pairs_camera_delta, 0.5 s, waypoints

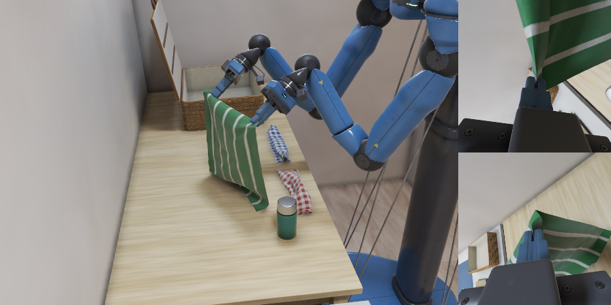R -45 -199 1441, -66 75 -2, 4 7 100, 2. L 80 -93 1257, -68 73 -4, 67 65 35, 2. Base. Camera 926, -6 -85 -52

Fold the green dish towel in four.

R: position x=+33 y=-62 z=-17 rotation rx=-3.4 ry=-3.0 rz=+5.6 grip=-2 | L: position x=+31 y=-62 z=-18 rotation rx=-3.8 ry=-3.0 rz=+5.2 grip=-2 | base forward=+0 left=+0 turn_left=+0.0
